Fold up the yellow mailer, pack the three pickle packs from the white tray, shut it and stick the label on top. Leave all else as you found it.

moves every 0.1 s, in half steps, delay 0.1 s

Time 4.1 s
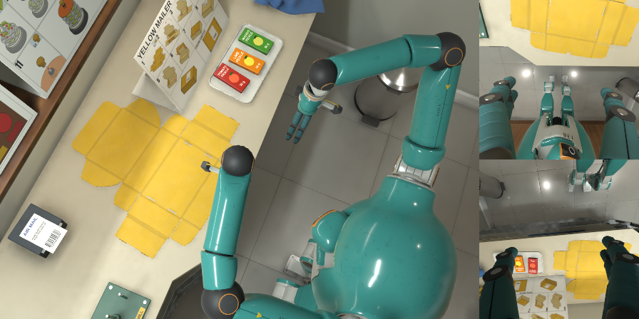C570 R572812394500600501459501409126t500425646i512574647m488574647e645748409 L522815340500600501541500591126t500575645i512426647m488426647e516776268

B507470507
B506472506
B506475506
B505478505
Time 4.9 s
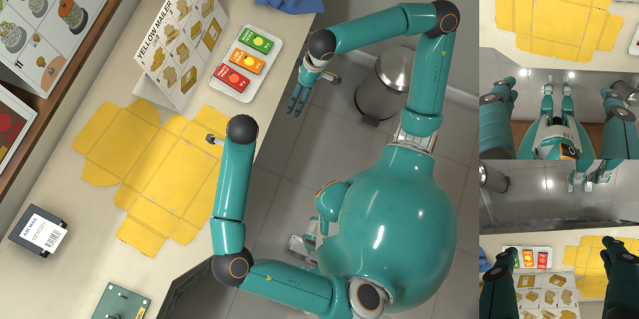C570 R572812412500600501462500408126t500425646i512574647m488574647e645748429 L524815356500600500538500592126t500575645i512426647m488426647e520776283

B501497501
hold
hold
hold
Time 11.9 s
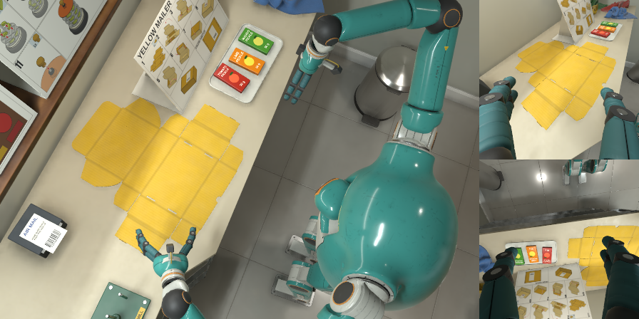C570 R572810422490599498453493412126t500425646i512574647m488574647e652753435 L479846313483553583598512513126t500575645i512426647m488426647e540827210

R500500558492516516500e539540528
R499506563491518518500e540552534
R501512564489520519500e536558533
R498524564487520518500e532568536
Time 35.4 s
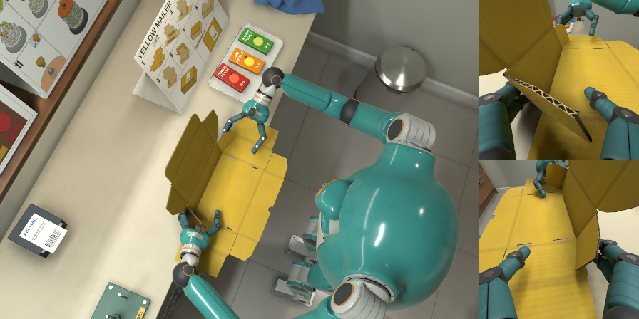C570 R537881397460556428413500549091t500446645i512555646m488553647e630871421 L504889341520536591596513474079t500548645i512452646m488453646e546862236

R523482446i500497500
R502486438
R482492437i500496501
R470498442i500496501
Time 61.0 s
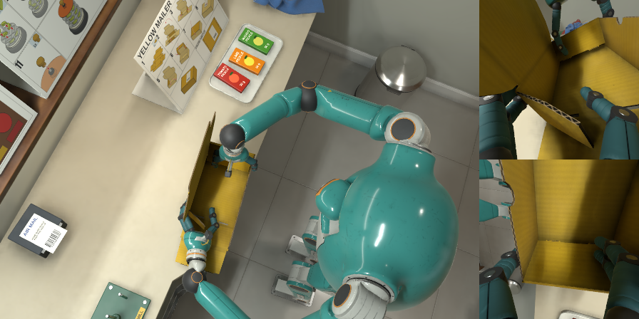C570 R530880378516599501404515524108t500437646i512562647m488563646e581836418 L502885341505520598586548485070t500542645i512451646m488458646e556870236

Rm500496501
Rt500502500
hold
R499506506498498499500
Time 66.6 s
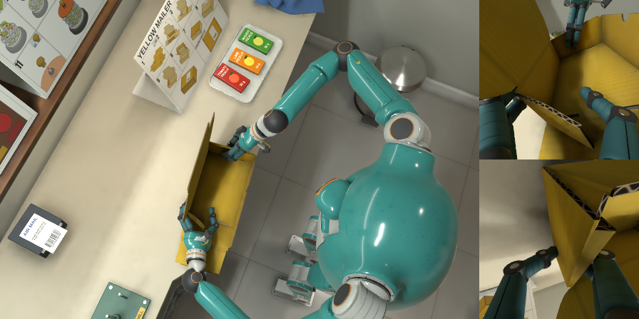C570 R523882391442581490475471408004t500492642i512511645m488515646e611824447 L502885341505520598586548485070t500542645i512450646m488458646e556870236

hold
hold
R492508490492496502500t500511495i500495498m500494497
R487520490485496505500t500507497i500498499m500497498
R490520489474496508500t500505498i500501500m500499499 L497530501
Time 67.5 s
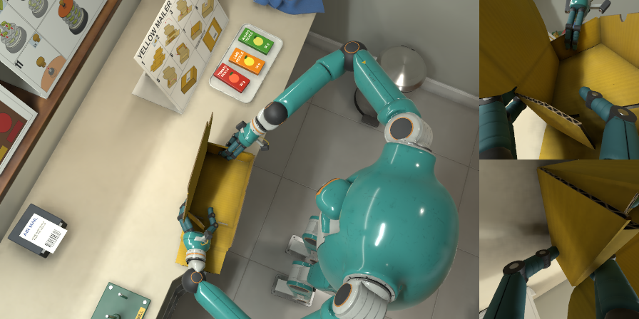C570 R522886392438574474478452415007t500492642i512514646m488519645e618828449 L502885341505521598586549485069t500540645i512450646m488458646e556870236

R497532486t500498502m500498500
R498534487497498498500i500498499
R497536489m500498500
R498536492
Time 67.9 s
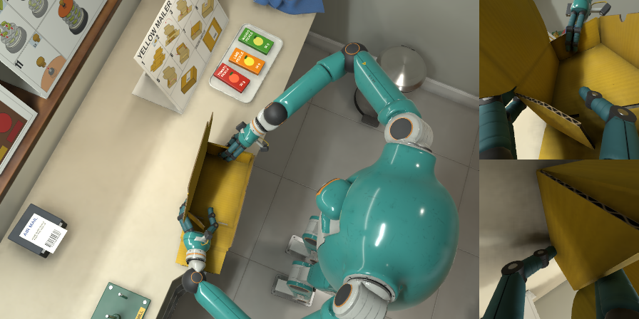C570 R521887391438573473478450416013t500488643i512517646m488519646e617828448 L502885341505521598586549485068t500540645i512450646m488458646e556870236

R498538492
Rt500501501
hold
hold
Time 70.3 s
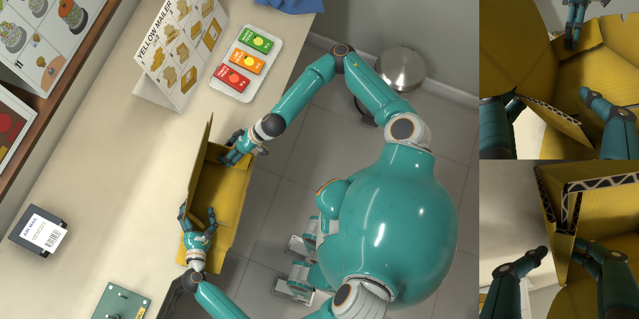C570 R521883390443582493476476406036t500474646i512529647m488525647e607825445 L502885341505521598586549485069t500540645i512450646m488458646e556870236

hold
R499504502i500495500
hold
hold
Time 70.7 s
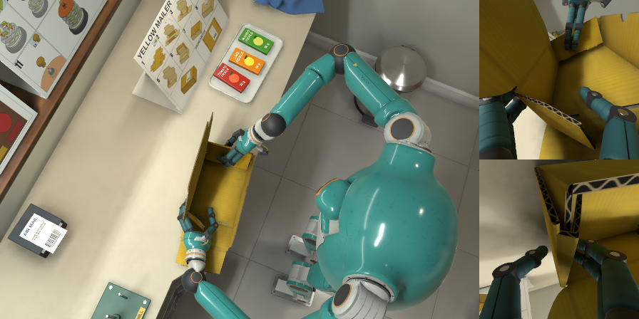C570 R521883390443582493476476406035t500474646i512527647m488525647e607826445 L502885341505521598586549485069t500540645i512450646m488458646e556870236

Ri500496499
Ri500496499
R498506503501500498500t500502499m500498499
R496510502504500498500t500507498i500494498m500495498 L497528501
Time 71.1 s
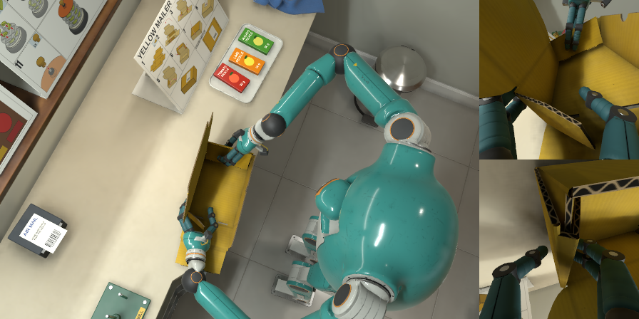C570 R521883390443582493476476406034t500474646i512526647m488525647e607826445 L502885341505521598586549485069t500540645i512450646m488458646e556870236

R497510501507498497500t500512496i500490497m500491497
R497510501508498498500t500517494i500485496m500487497 L495528501
R496510502508500498500
R497510501507500497500t500513495i500487496m500488497 L495530501
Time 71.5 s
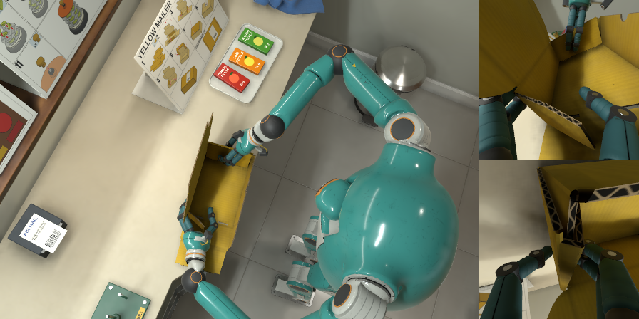C570 R521885390444583497476481405017t500484642i512519645m488518645e605826444 L501885341505521598586549485069t500541645i512451646m488458646e556870237

R496510500507500497500 L493530503
R496510500507500497500t500515494i500486496m500487496 L492530502
R496510500507498497500t500515494
R495510501507498497500
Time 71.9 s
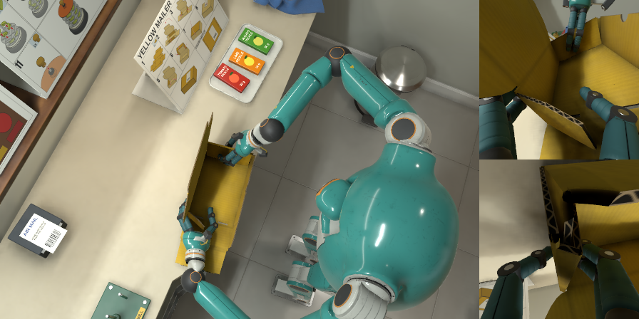C570 R521885390446584502476486404013t500485642i512516645m488515644e603826443 L501885341506520598586549485069t500541645i512451646m488458646e556870237

R495510501508500498500t500515494 L492530502
R495512501508500498500
R495510501504500498500
R495508501494500499500
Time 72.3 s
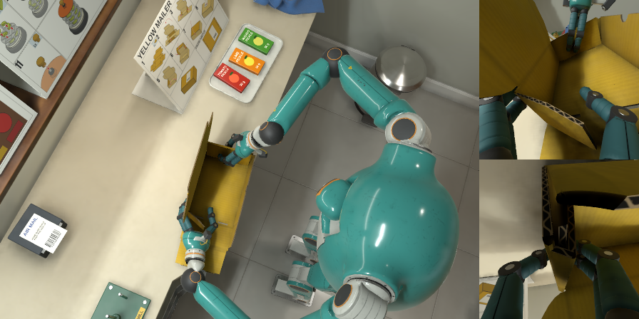C570 R521885390446584505476491403013t500485643i512516645m488515644e601826442 L501885341506520598586549485069t500541645i512451646m488458646e555870237

R495506504486500501500
R495500504481500505500
R495494504478500505500
R495488504475500506500t500516493i500486495m500486495
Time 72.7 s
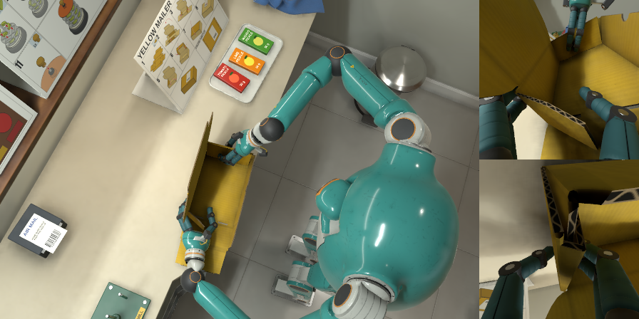C570 R521884390444583496476480405013t500486643i512516645m488516645e607826445 L501886342505520598586549485067t500539645i512453646m488458646e555870237

R495484504481500505500
hold
Rm500483493
R497496501497500501500
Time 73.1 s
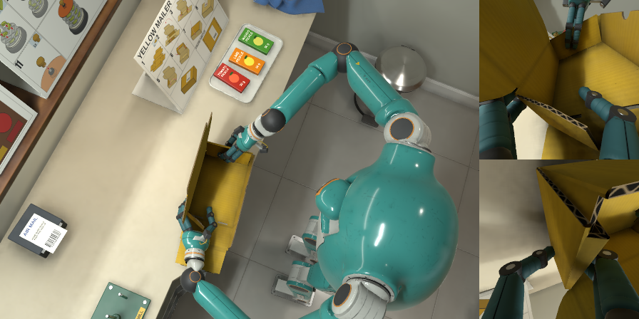C570 R521883391443581488477470407013t500486643i512516646m488517646e610825446 L501885342505520598586549485067t500539645i512453646m488458646e555870237

hold
R497498501
R495498501492498502500 L496532500494498506500
R493496500481498505500 L496534500491500495500
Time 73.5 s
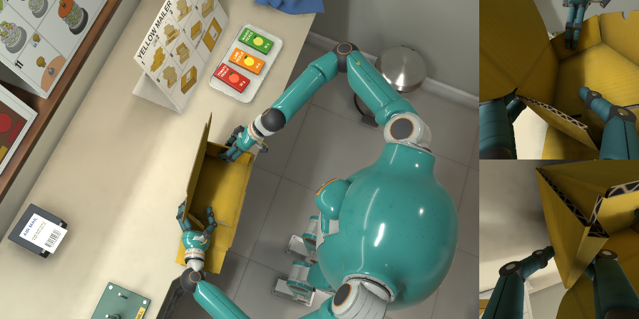C570 R521883391442581487477469408013t500486643i512515646m488516646e610825447 L501885342505520598586549485067t500539645i512453646m488458646e555870237

R493496500471498506500 L496534500492500490500
R495494501468498506500
R497494501475500506500
Rt500517493i500489496m500482492
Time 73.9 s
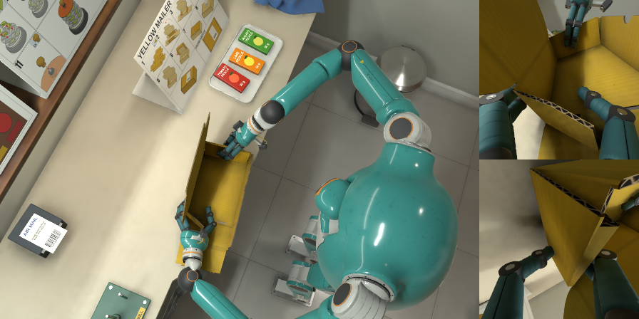C570 R520882391439574471481450415014t500485643i512514645m488517647e616826449 L500886342507522597590541484063t500538645i512455646m488458646e554869238

hold
R499496497
hold
R498498499498500499500
R498500499505498496500
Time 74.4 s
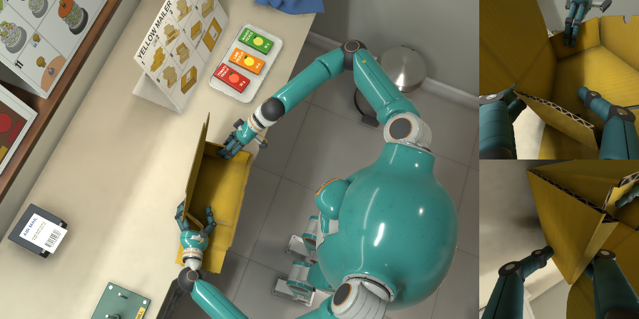C570 R520882391439573470481450416014t500484644i512514646m488517647e616826449 L500886342507522597590542484064t500538645i512455646m488458646e554869238

R496500500510496492500i500491496
R496502500511496490500
R497504501513496489500t500513495i500494497m500487494
R497506501513496489500t500510496i500497498m500489495
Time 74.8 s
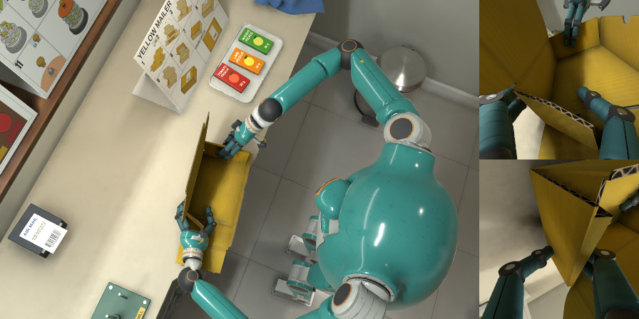C570 R519882391445580475480459411014t500484644i512514646m488516646e611823448 L500886342507522597589542484063t500537645i512455646m488458646e554869238

R497508501513498489500t500505498i500498499m500495498
R499508502513498489500t500501500i500499500m500501501
R499508502514496488500t500499500i500501500m500502501
R499510502518496485500t500498500i500502500m500503501
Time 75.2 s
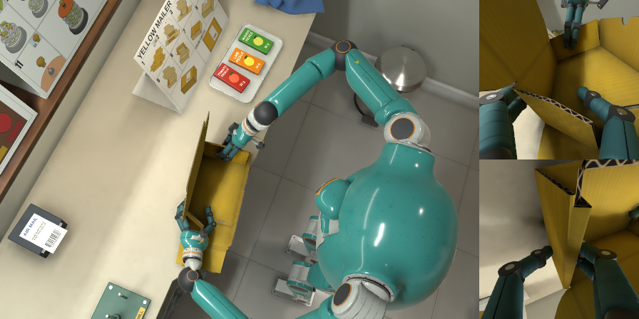C570 R519883391451585482480468407016t500482645i512516646m488517646e606822445 L500887342507522597589542484063t500537645i512455647m488458646e554869238

R498514499525498478500m500502500
R498518496532498470500e428478461
R498516496535498465500t500501499i500497499
R498514496538500465500
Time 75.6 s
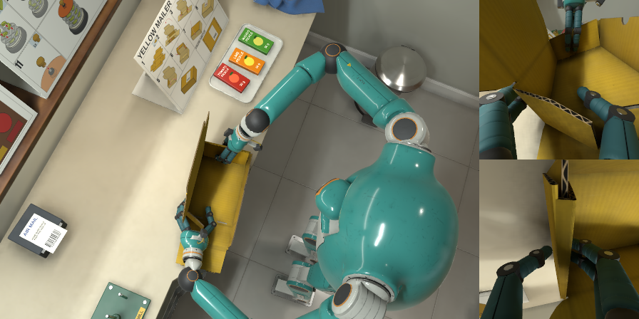C570 R519886390470595501478494403021t500481644i512519647m488519646e592818438 L500887342507522597589542484063t500537645i512455647m488458646e554869238

R498512496535500470500t500499501i500499500
R497508498529498475500
R499506502518498483500t500498501
R501508503510500492500t500506498i500494498m500494498
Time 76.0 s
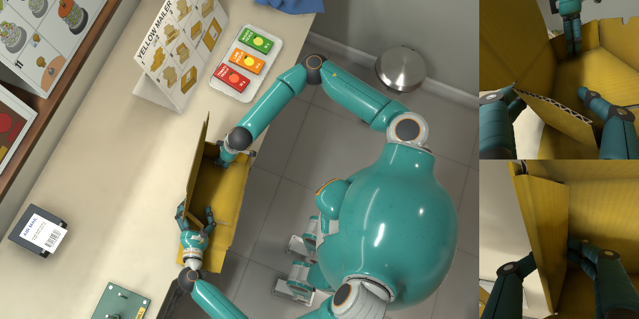C570 R519886389487597520480517404022t500480645i512519646m488519646e580815427 L500887342507522597589542484063t500537645i512455647m488458646e554869238

Rt500512496i500489497m500490497
Rt500518492i500484495m500485495
Rt500517492i500485495m500487495
Rt500517492i500485495m500487495
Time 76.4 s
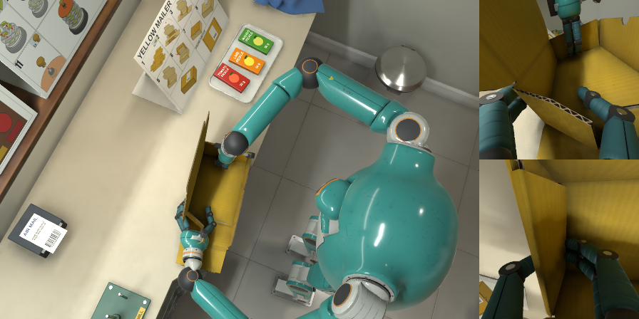C570 R520887390489597523479520404008t500487643i512513645m488512644e580816426 L500887342507522597590542484063t500537645i512455647m488458646e554869238

R499502497500500500500t500515494
hold
hold
R498500496t500515493i500487495m500489496
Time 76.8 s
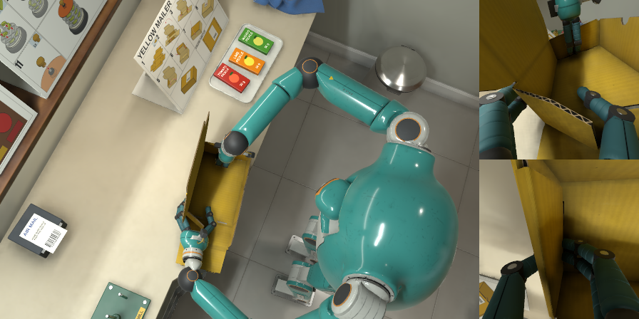C570 R520887391489597523479521404005t500489643i512511645m488510644e580815426 L500887342507522597589542484063t500537645i512455647m488458646e554869238

R498496496497498501500
R498492496
R498490496497500501500
hold
hold
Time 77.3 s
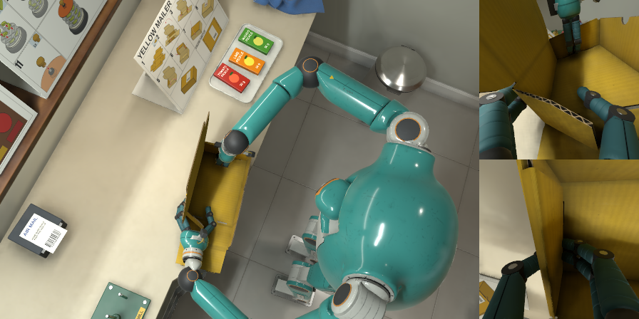C570 R520886391489597522479520404004t500489643i512511645m488510645e580815427 L500886342507522597589542484063t500537645i512455647m488458646e554869238

hold
R497502501483498516500t500512495i500489496m500491497
R498504503468498530500t500509497i500491497m500493498
R500502504462500535500t500508497i500493497m500495498 L501526498
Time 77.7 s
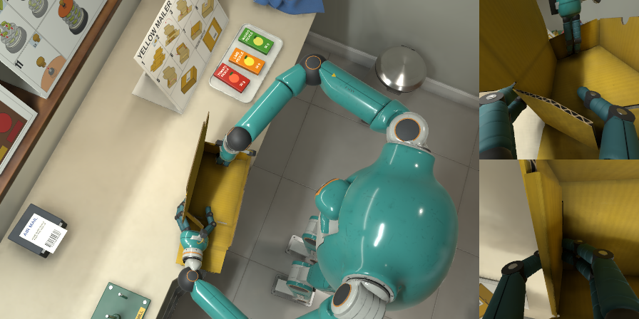C570 R519887391479597512479507403004t500488643i512510645m488510645e586817433 L500887342507522597590542484063t500537645i512455647m488458646e554869238

R498498503463502538500t500504499i500496498m500497499
R498498503464504539500t500502499i500498499m500499499
R498496503466504538500t500502500i500499500
R498498503465504530500i500501500
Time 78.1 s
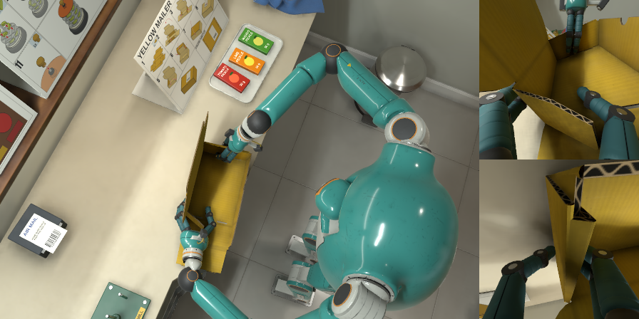C570 R519886391452587488479476405007t500486644i512510645m488511646e604822444 L500887342507522597589542484063t500537645i512455647m488458646e554869238

R496504502466504521500t500504499i500500501e556518523
R496510502469504516500t500502499m500499500
R496514500473504514500
R497518498483502508500t500503499i500499499m500496499
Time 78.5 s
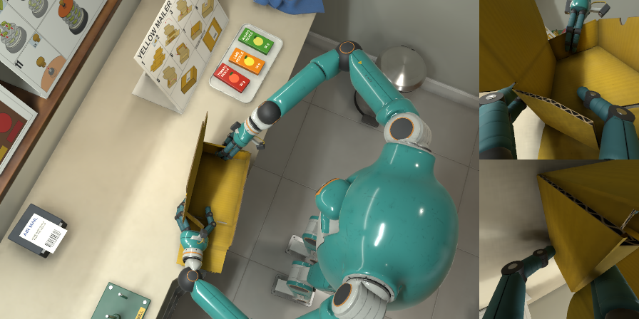C570 R519886392439574471482451415009t500486644i512511646m488514647e614826448 L500887342507522597589542484063t500537645i512455646m488458646e554869238

R498526499
R498532499t500505499i500497498m500495498
R498536499t500506499i500495499m500494498
R498538499
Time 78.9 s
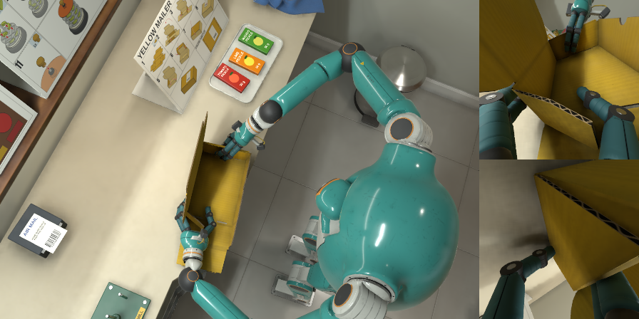C570 R518887392438573471482451415009t500486644i512513646m488513647e615827448 L500887342506522597589542485063t500536645i512454646m488458646e554869238

R499540497
R499540497
R499540497
hold
hold
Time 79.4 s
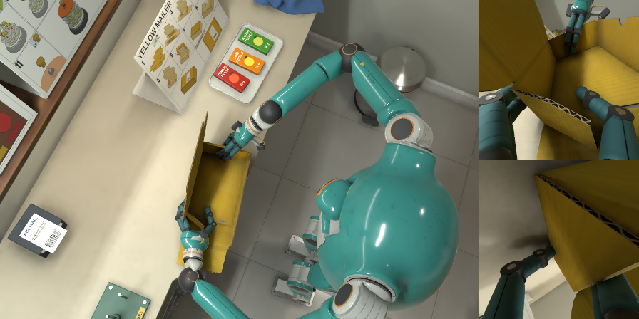C570 R518887392439574472481451415010t500487643i512514646m488513647e615828448 L500887342506522597589542485062t500535645i512454646m488458646e554869238

R497530498501496498500t500511497i500489497m500490496
R497520498504496498500t500516493i500484494m500485494
R495510497505496499500t500514495i500487496m500487495
R493504496507496500500t500509497i500494498m500491497
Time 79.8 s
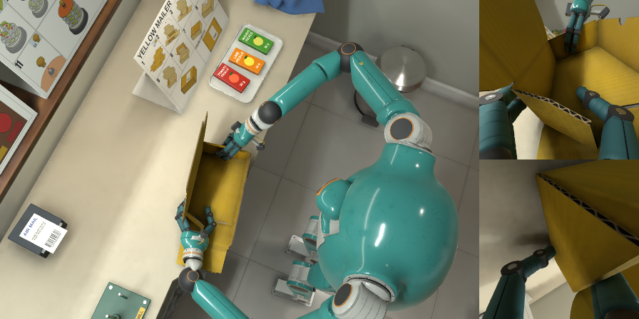C570 R518887392440576474481455413006t500487643i512508644m488513646e613827448 L500887342507522597590542484062t500536645i512454646m488458646e554869238

R494498494507496500500t500503499i500501500m500497499
R494494494510498499500t500500499i500503501m500501500
R494490494511498497500t500499500i500505501m500502500
R496490495513498498500t500502499i500502500m500501500
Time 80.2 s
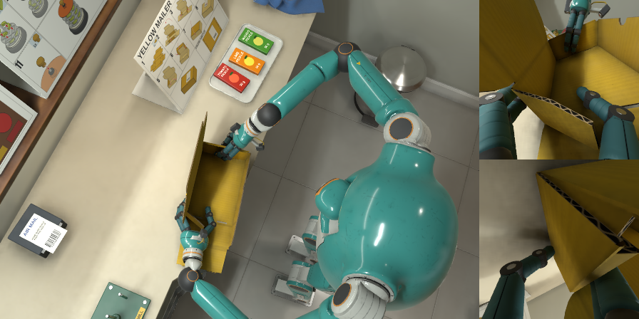C570 R518885391442579479481462409012t500484644i512511645m488514647e611825447 L500887342507522597589542484063t500536645i512454646m488458646e554869238

R498494496514498497500t500502499i500502500m500501500
R497494498514500497500t500499499i500504500m500503500
R498496499514500497500t500492499i500512500m500511499
R498500499514500497500t500490500i500513500m500512499
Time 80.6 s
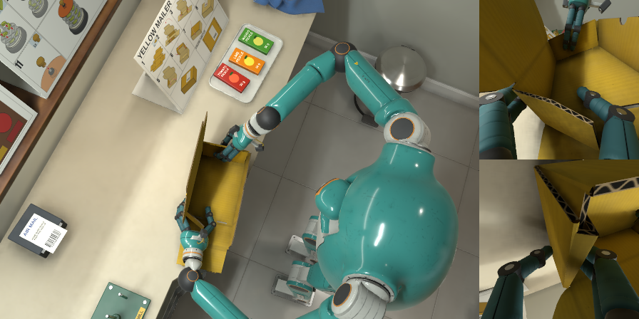C570 R518883391443581488481473406026t500479644i512522646m488521647e607824446 L500887342507522597589542484063t500537645i512454646m488458646e554869238

Rt500491501i500511500m500507500
Rt500497501i500506500m500502500
Rt500501501i500503500m500499500
hold
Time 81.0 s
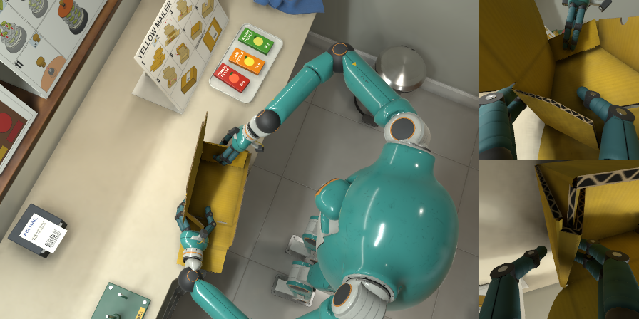C570 R518883391444582490481475405037t500474645i512530646m488526647e606824445 L500887342507522597589542484063t500537645i512454646m488458646e554869238

R499506502502500497500t500502500i500498500m500500501
R499510502514500485500t500501500i500496500m500501500
R498516499525498471500t500502500i500499500m500499500
R497516498531498465500t500505499i500497500m500495499 Lt500510500i500502500m500498500
R497516498532498463500t500510497i500493499m500491498 Lt500512500i500499500m500496500
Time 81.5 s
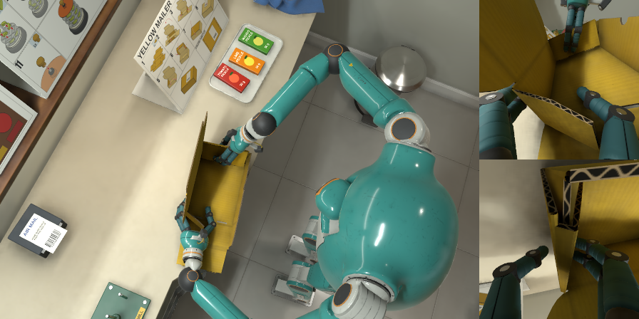C570 R518885391456590500479490403035t500476645i512529646m488527647e596821440 L500887342507522597589542484063t500537645i512454646m488458646e554869238

R497512501531498465500t500515494i500488497m500486496 L501526498i500498500m500494500
R497510501527498467500t500513495i500488497m500487496 Lt500509501i500502500m500499500
R498508503517500480500t500511495i500489496m500488496 Lt500516501i500498500m500496500
R501506503508500491500t500511495i500489497m500489497 L499526497t500519500
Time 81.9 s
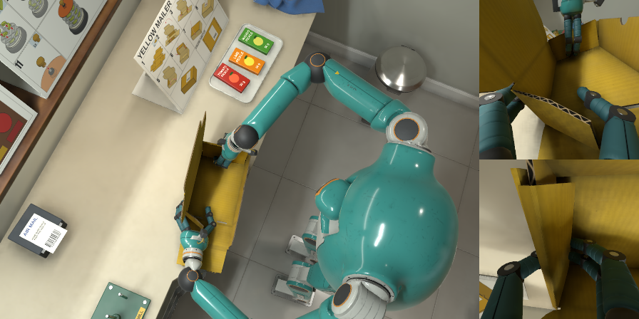C570 R518886390478596518481514403018t500485642i512523645m488519644e583818430 L500887342507522597589542485066t500537645i512453646m488454647e554869238

Rt500515495i500487497m500486497 Lt500521500
R501506503502500497500 Li500501500m500501500
Rt500514494i500487496 Lt500524499i500499500m500499500
R501508503502500497500i500486496m500486496 Lt500526498
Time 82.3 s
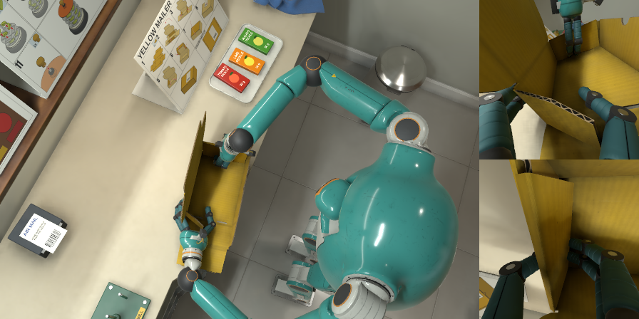C570 R518886391480596521481517403016t500487643i512521645m488518645e583817429 L499886342506522597589542485070t500539645i512452646m488452647e554869238

R500508504t500514493i500487496 Lt500528498
R500508504502500497500 L505530499t500528498i500500501
Lt500530497i500499500m500499500
R500508504502502497500 Lt500531496
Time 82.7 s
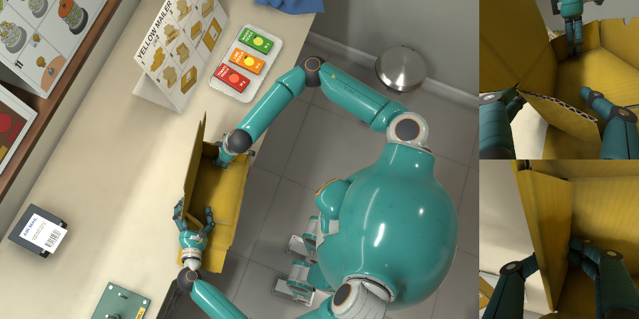C570 R518886391482596522482518403015t500487643i512521645m488518645e582817428 L499886342506521598589542485074t500542646i512451647m488451647e553869238

R500506504 Lt500532495
R500504504498500499500 L508532498t500534494m500499500
R500500504 Lt500535494
R500496504 Lt500536493
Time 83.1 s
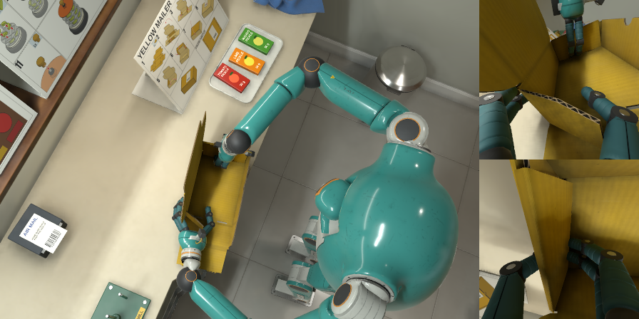C570 R518886391483596521482518403015t500487643i512521645m488518645e582817428 L498886342506521598590542486077t500545646i512450647m488451647e553869238

R500496504 Lt500536493
Lt500537492
Lt500537491
Lt500538491
L513536498t500538490
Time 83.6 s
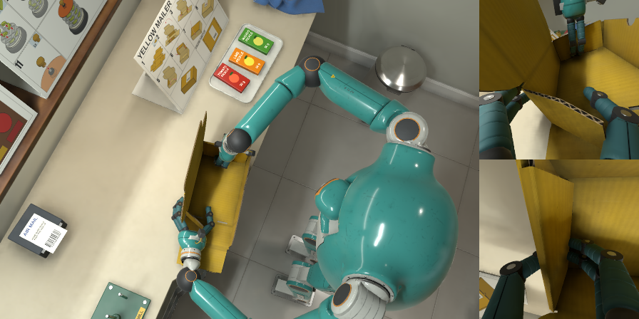C570 R518886391483596521482518403015t500487643i512521646m488518645e582817429 L498885342505521598590542487080t500548646i512450647m488450647e553869238

R496498502504502498500 L513536498492504505500
R496498500509502494500
R496500500511502493500
R497500498511502493500
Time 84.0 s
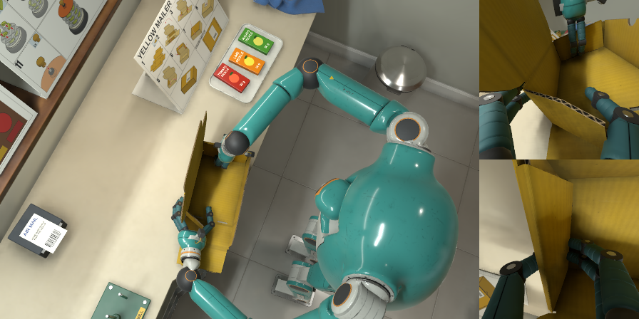C570 R518886391487596526482523404015t500487643i512521645m488517645e579817426 L498885342505521598590542487082t500549645i512450647m488450647e553869238

R497500498511502493500i500489496m500488497
R497502498512502491500t500512495i500491497m500491498
R497502498514502492500t500508496i500495498m500495499
R497504498514502492500t500505498i500498500m500497500
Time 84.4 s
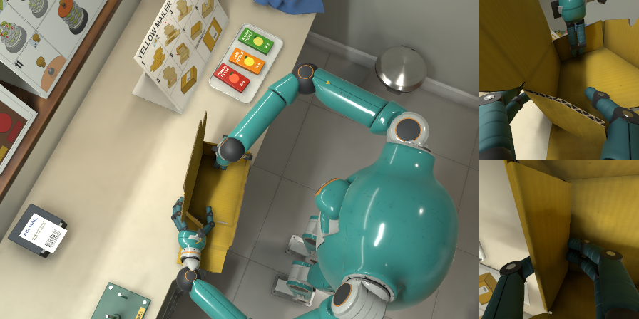C570 R518886390493594534481532407016t500485644i512520645m488517645e575816421 L498885342505521598590542487082t500549645i512450647m488450647e553869238

R497504501512502491500t500503499i500499500m500499500
R497504501513502489500t500501499i500501500m500501500
R497504501511502493500t500501499i500501500m500501500
R499506502508502495500t500500501i500501501m500502501
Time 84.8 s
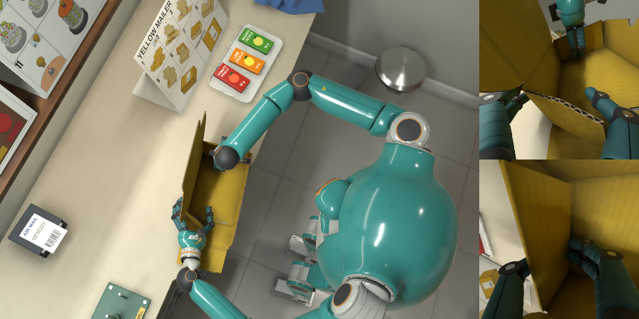C570 R518886390498591541482540410021t500482645i512521645m488519645e572816415 L498885342505521598590542487082t500549645i512450647m488450647e553869238

Rt500504499i500499501m500499501
Rt500509497i500496500m500495500
Rt500512495i500493499m500492498
Rt500513495i500492499m500491498 Lt500535491
